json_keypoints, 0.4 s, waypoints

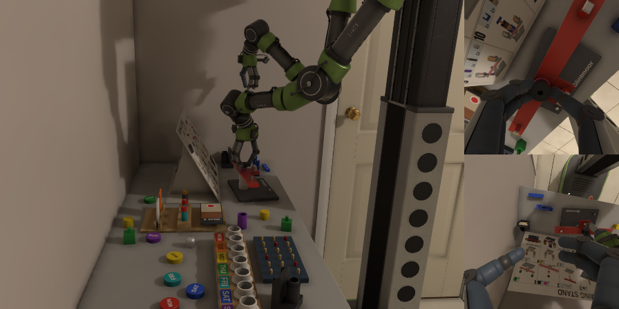R 370 -419 366, -1 0 -100, -26 97 0, 46, tips 0 -32 130, 12 31 131, -12 31 131. L 404 -191 117, 6 2 -100, -88 -47 -6, 22, tips 0 20 145, 12 -19 146, -12 -19 146. Base. Camera 586 1264 578, -9 -96 -28, -100 9 2
{"right": {"points": [370.8, -418.9, 485.5, 378.7, -450.6, 365.4, 361.7, -386.7, 365.6], "thumb": [0.0, -32.1, 129.6], "index": [11.5, 31.2, 131.0], "middle": [-11.5, 31.0, 131.1]}, "left": {"points": [396.6, -194.1, 236.7, 385.2, -201.2, 115.6, 422.5, -181.1, 118.4], "thumb": [0.0, 20.2, 144.9], "index": [11.5, -19.5, 146.1], "middle": [-11.5, -19.1, 146.4]}, "base": [0.0, 0.0, 0.000]}

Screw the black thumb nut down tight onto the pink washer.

{"right": {"points": [370.7, -418.4, 485.1, 378.8, -449.9, 364.9, 362.5, -385.8, 365.2], "thumb": [0.0, -32.2, 129.8], "index": [11.5, 31.3, 130.9], "middle": [-11.5, 31.1, 131.0]}, "left": {"points": [396.6, -185.3, 238.7, 392.5, -182.1, 118.1, 415.5, -196.2, 119.9], "thumb": [0.0, 5.8, 140.3], "index": [11.5, -6.3, 140.9], "middle": [-11.5, -8.5, 143.0]}, "base": [0.1, -0.1, 0.001]}
